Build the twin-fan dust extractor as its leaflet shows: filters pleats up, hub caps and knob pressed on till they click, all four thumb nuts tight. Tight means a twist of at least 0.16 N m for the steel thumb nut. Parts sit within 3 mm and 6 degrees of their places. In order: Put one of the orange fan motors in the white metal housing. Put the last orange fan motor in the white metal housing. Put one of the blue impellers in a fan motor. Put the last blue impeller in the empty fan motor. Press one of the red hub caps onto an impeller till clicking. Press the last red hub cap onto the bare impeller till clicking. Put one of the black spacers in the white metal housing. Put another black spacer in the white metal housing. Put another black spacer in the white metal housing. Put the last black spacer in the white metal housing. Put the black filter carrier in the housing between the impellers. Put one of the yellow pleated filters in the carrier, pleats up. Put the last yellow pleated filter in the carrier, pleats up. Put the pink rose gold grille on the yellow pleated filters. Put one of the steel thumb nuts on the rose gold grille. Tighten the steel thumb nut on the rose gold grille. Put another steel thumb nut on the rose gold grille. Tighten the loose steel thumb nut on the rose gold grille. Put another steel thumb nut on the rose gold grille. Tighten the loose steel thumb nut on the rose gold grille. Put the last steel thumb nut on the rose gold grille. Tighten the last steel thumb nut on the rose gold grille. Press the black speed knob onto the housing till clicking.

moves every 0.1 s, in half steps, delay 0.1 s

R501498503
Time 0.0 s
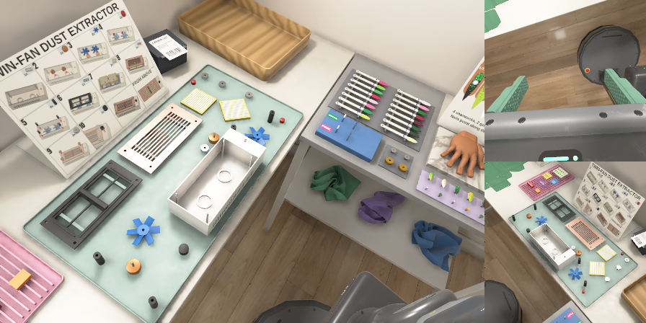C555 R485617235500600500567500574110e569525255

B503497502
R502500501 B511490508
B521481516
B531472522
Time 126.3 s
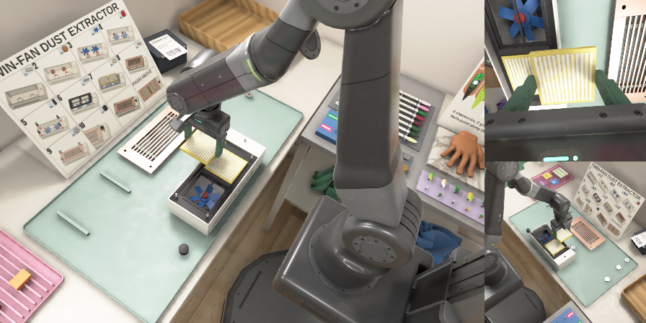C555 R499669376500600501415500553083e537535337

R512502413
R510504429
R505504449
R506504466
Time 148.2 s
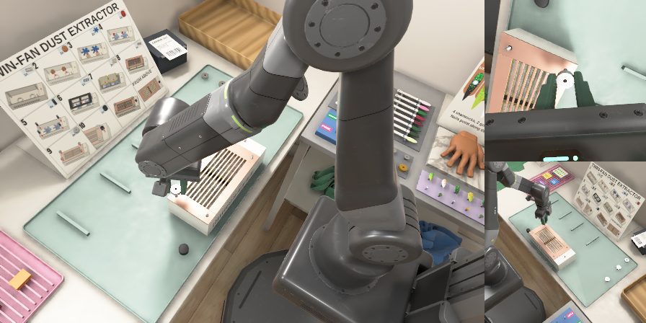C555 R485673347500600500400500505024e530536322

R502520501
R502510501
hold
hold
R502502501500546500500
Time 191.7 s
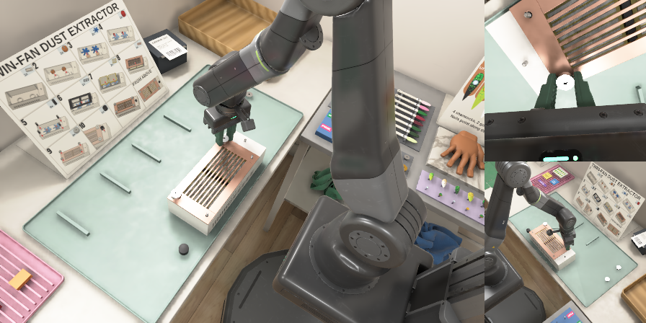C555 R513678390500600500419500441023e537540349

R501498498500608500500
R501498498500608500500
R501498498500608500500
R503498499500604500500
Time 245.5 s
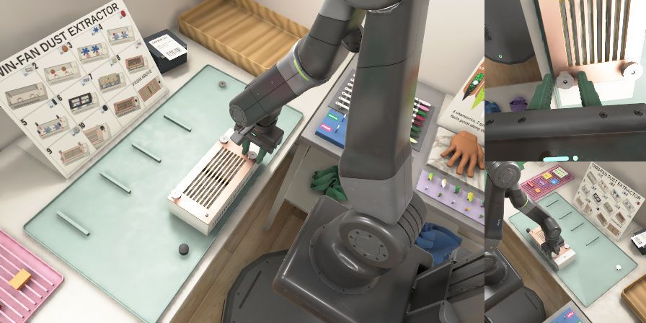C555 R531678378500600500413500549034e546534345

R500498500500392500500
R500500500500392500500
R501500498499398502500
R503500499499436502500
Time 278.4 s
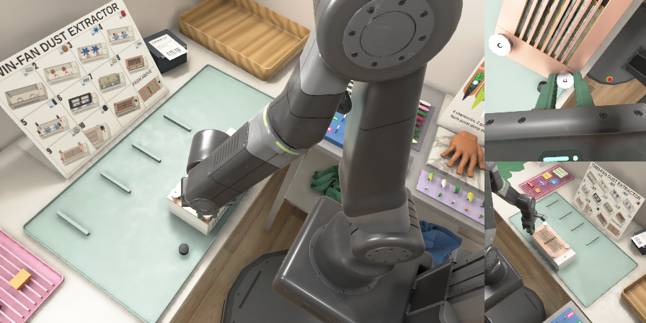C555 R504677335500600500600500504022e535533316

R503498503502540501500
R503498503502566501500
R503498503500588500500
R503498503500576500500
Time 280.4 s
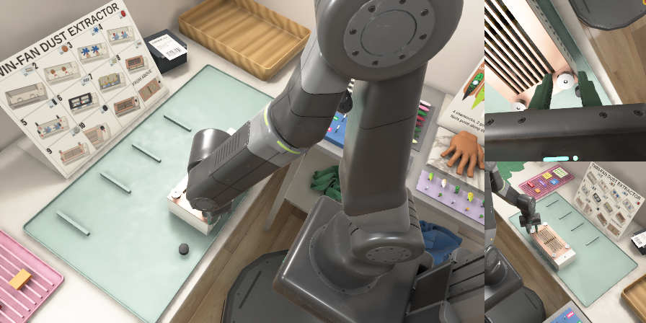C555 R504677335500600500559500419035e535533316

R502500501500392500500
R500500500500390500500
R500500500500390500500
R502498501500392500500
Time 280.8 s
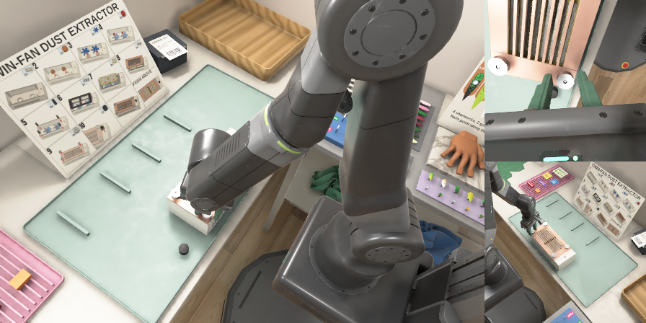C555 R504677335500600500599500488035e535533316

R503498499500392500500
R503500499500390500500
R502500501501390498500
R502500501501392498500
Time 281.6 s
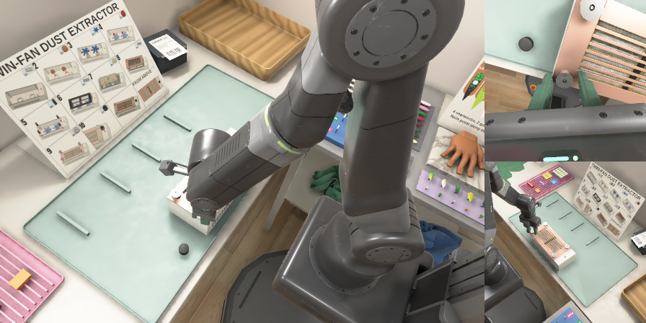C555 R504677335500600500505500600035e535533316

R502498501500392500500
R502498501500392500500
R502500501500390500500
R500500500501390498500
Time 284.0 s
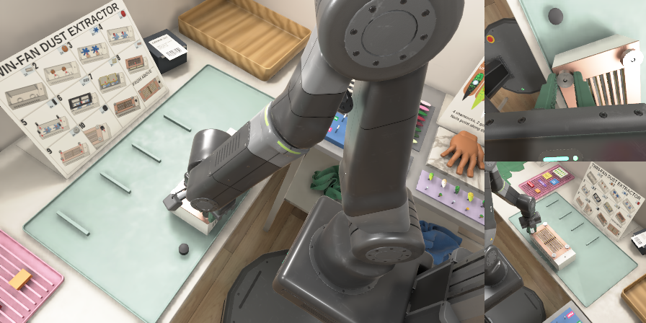C555 R504677335500600500434500575023e535533316

R499498502500536500500
R499498502500536500500
R499498502501540503500
R499498502501566503500
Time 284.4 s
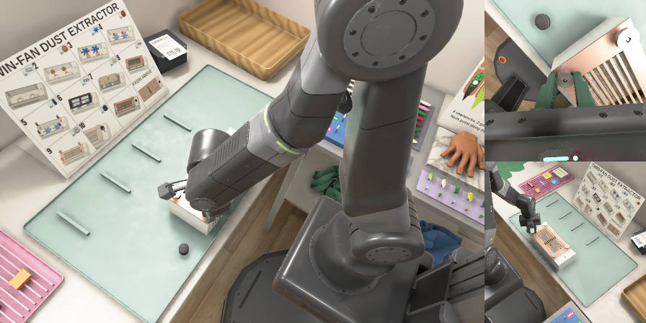C555 R504677335501600500458500591023e535533316

R499498502500594500500
R501498503500606500500
R501498503500608500500
R501498503502610501500
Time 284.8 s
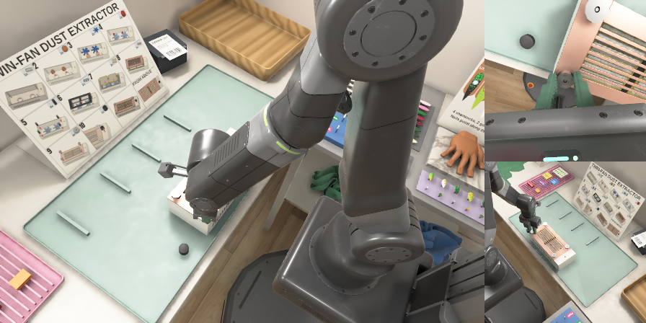C555 R504677335500600500520500598022e535533316

R501498503502610501500
R501498503502608501500
R501498503500610500500
R501498503499610502500
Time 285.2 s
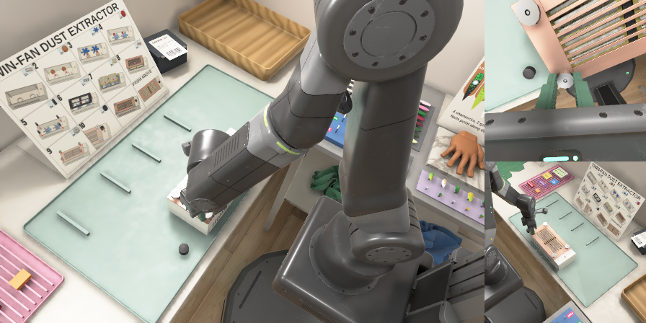C555 R504677335500600500585499552022e535533316

R501498503502610501500
R502498501502612501500
R501500498499466502500
R500500500
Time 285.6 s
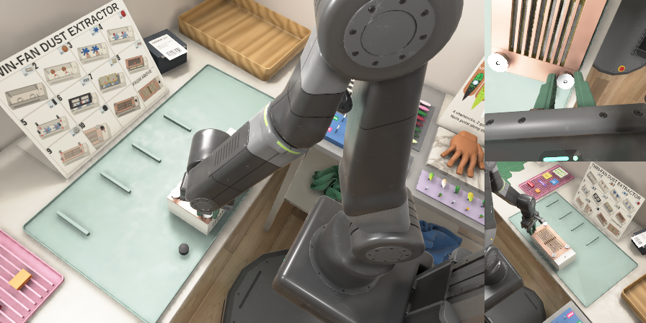C555 R504677335500600501596500473024e535533316

hold
hold
hold
R502500501500522500500
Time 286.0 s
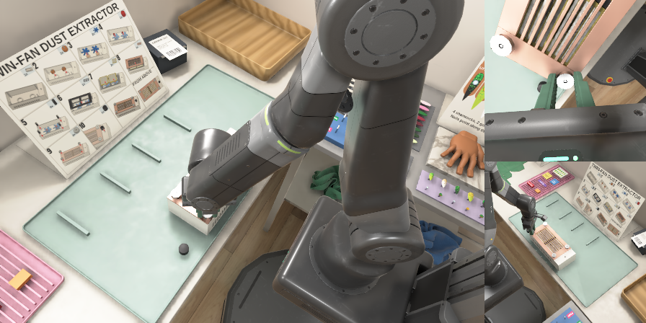C555 R504677335499600500600500509023e535533316

R502500501500540500500
R502500501500548500500
R500498500500544500512
R500498500500528500500
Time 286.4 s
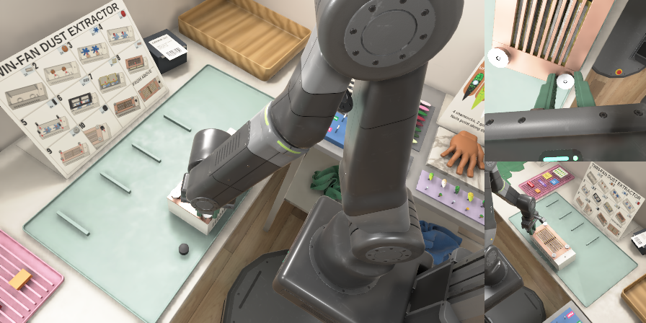C555 R504677335500600500599500486024e535533316

hold
hold
hold
R503500499
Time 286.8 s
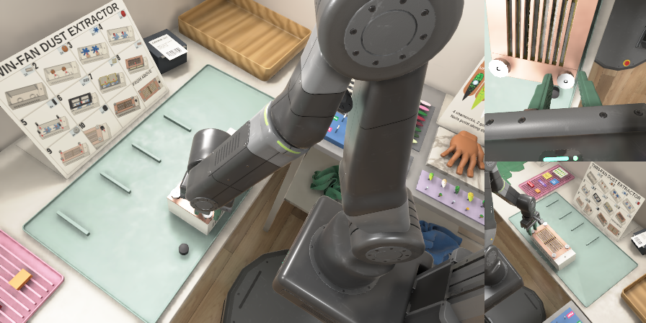C555 R504677335500600500597500474036e535533316

hold
hold
hold
R502480501
R499462497500500500504
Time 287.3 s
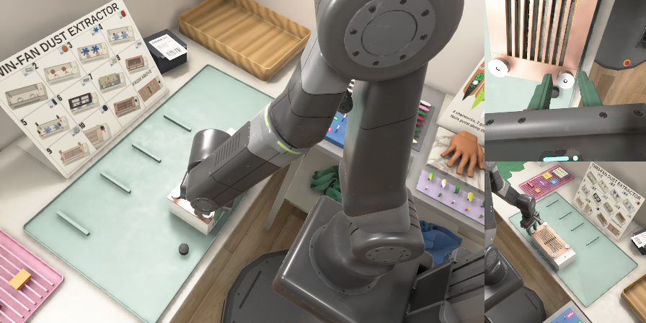C555 R504677335500600500597500474036e535533316

R488454485
R477458470
R464474453
R453494441498500499500
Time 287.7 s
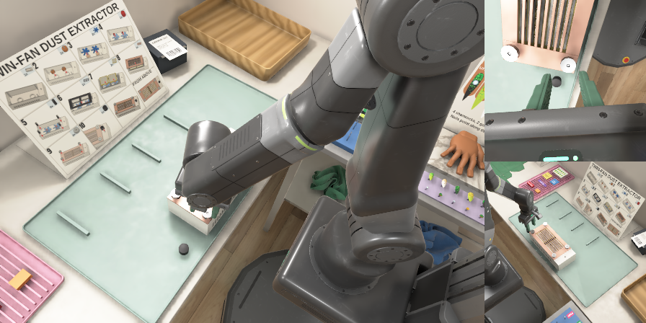C555 R501668332500600500597500474040e544529314

R457518447
R467534461
R482548479
R496554492
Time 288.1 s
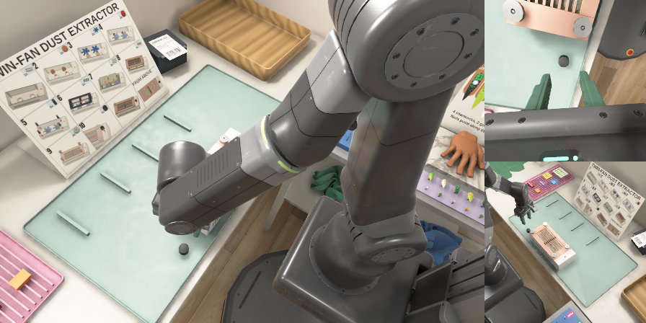C555 R492671321500600500597500474040e537533309

R502546501
R502532501
R504514501
R504502501
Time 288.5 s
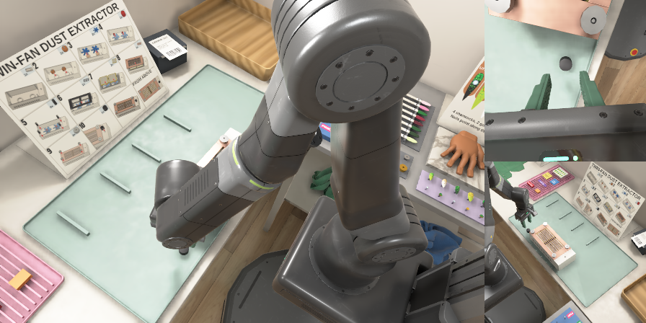C555 R491681320500600500597500474040e527538307

hold
hold
R500518500
R502538501
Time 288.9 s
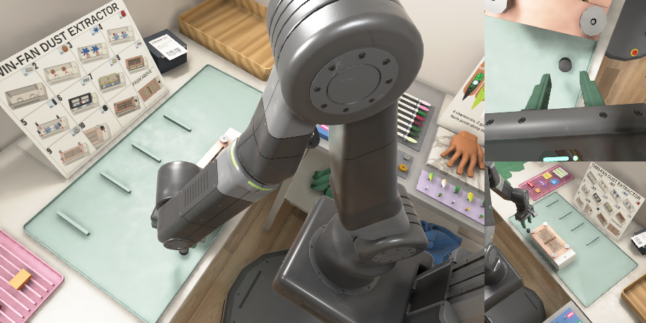C555 R492682320500600499597500474040e527538307

R502548501
R502550501
R502540501
R502528501
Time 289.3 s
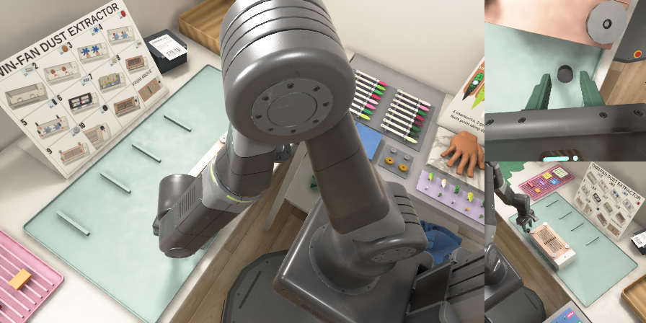C555 R492693320500600500597500474040e517545306

R502512501
hold
hold
R502498501500500500469
hold
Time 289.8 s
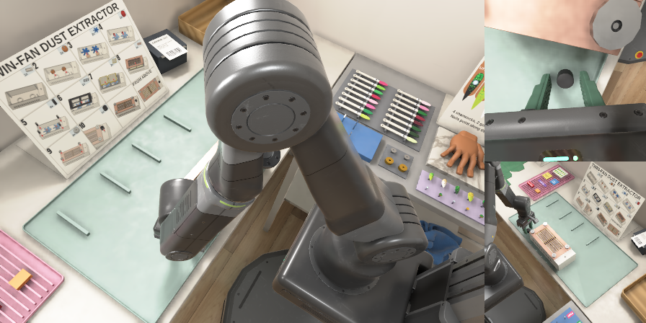C555 R492695320500600500597500474040e514548306

hold
hold
hold
hold
hold
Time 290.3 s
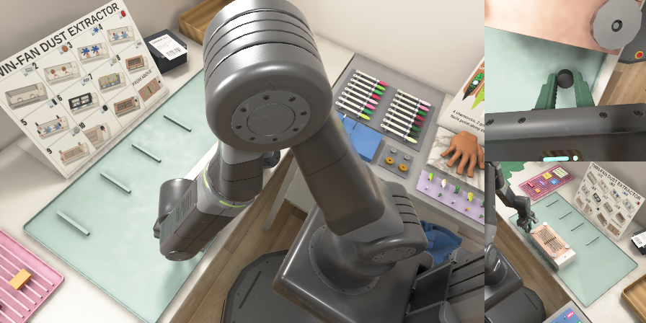C555 R492695320500600500597500474022e514548306

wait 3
R502480501
R502458501
R503434499
R502416501
R502410501
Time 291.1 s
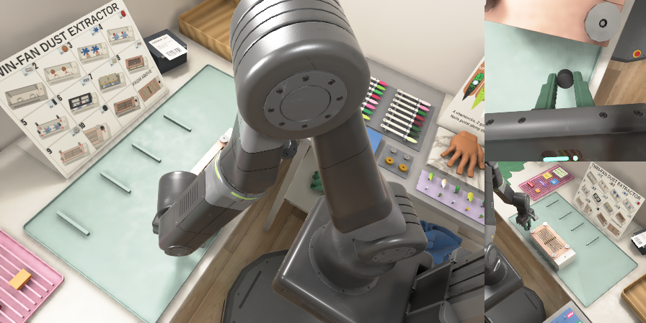C555 R492687320500600500597500474022e521542307

R505416504
R510432519
R518450538
R529474561
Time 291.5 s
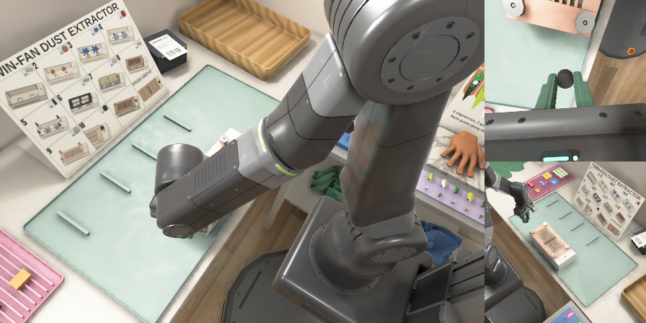C555 R493669321500600500597500474022e539531309

R540492578
R545500588
R546502593
R545502595
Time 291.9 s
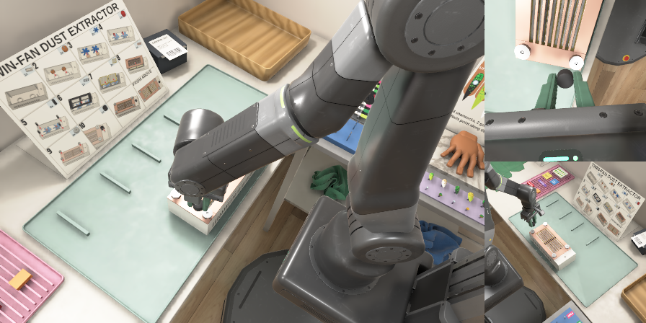C555 R500666337500600499597500474022e545529317

R546502593
R546502593
R545502595
R545502595
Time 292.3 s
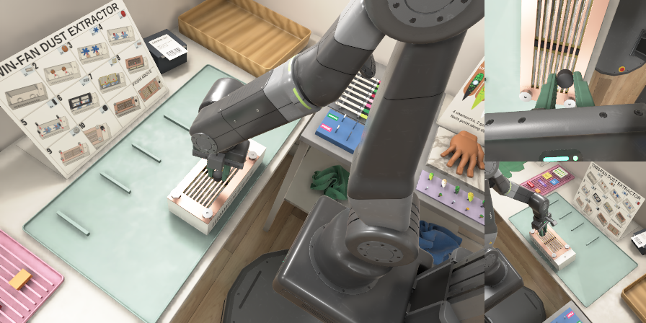C555 R510666357500600499597500474022e548529326

R546502593
R544502590
R542502585
R536502572
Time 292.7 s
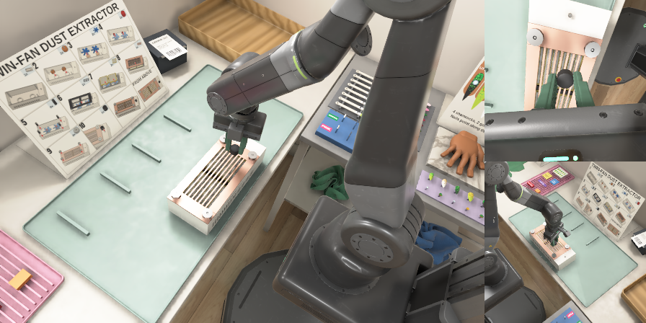C555 R520667377500600499597500474022e549530337

R528502559
R521500543
R515500529
R507500515
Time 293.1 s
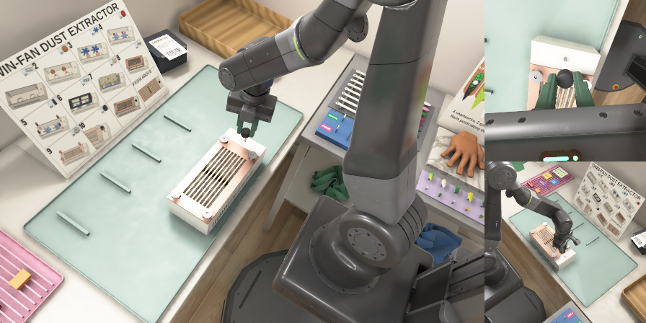C555 R526667391500600499597500474022e551532344

hold
hold
hold
hold
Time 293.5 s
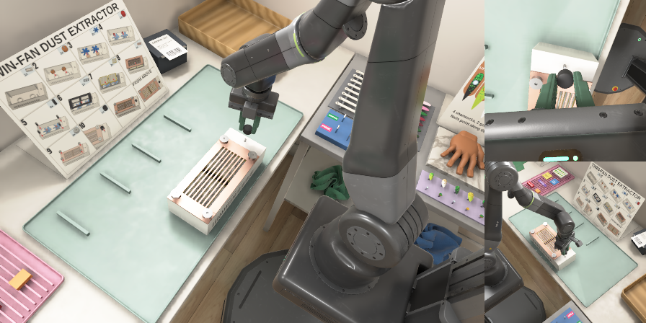C555 R527667393500600499597500474022e551533346

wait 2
R499500497
hold
R501498498
hold
R501500498
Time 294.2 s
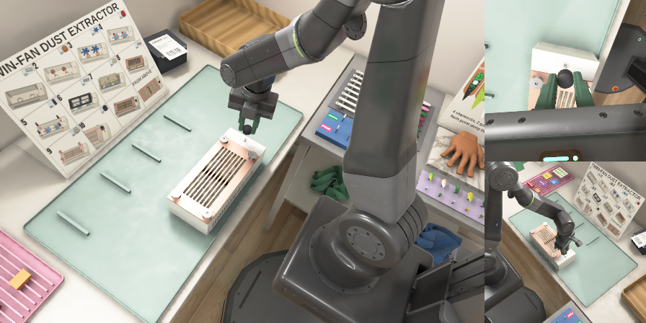C555 R527667393500600500597500474022e551533345

R501512498
R501524498
R503532499
R501534498
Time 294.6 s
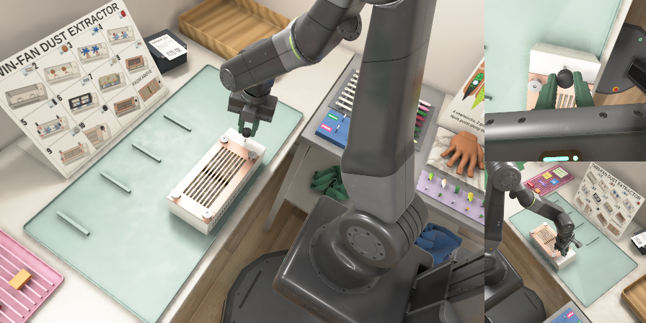C555 R527671393500600499597500474022e549534347

R501528498
R501518498
R501508498
hold
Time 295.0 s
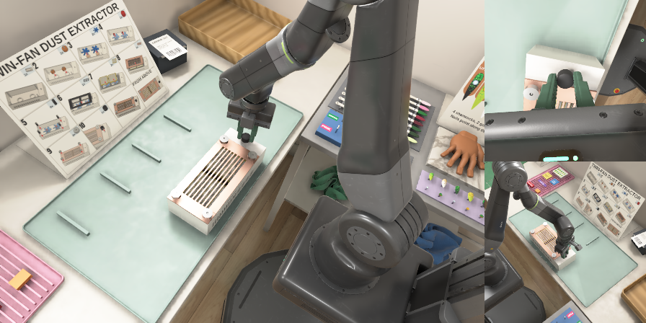C555 R527676392500600500597500474022e545536351

hold
R503494499
R503482499
R500468500
R501462498
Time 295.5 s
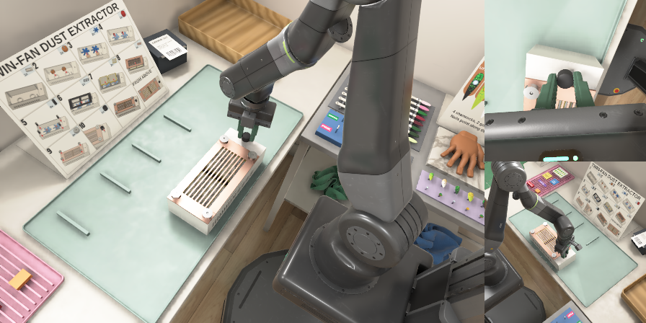C555 R527674392500600499597500474022e547536350

R501468498
R501478498
R500488500
hold
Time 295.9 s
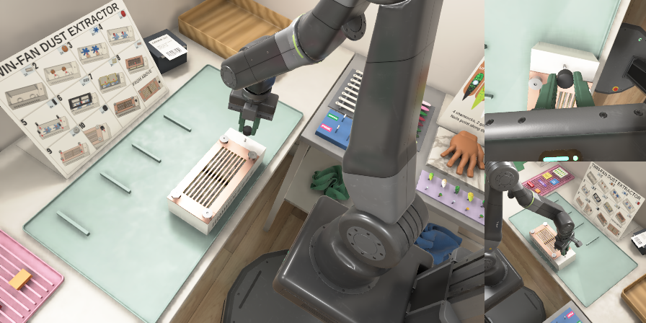C555 R527668392500600500597500474022e550533346

hold
hold
R501512498
R501526498
R500534500
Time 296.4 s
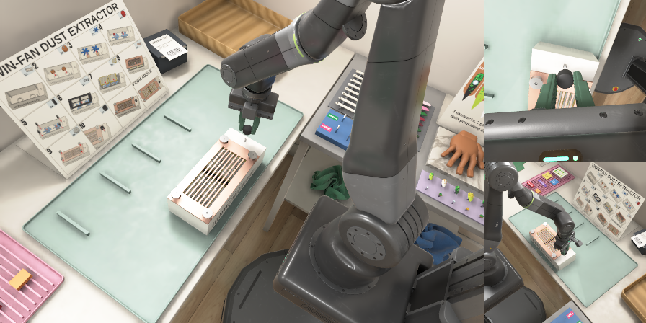C555 R527668393500600500597500474022e550533346

R500534500
R501526498
R501518498
R501508498
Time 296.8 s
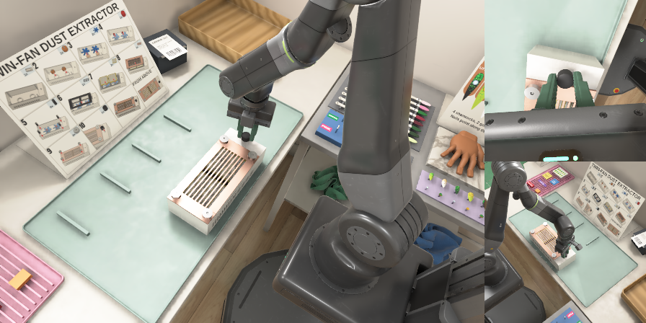C555 R527675393500600499597499474022e546536351

hold
hold
R501504498
R501510498
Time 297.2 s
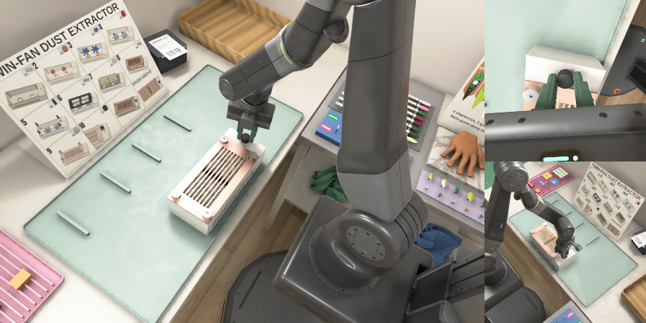C555 R527677393500600500597500474022e545537351

R501512498
R501510498
R501512498
R501514498
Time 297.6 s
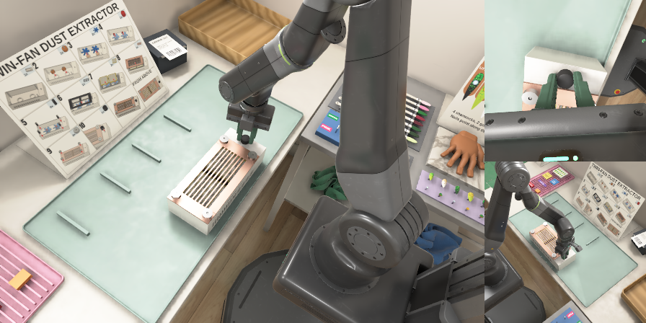C555 R527678393500600500597500474022e544538352

R501514498
R501512498
R501504498
R501496498
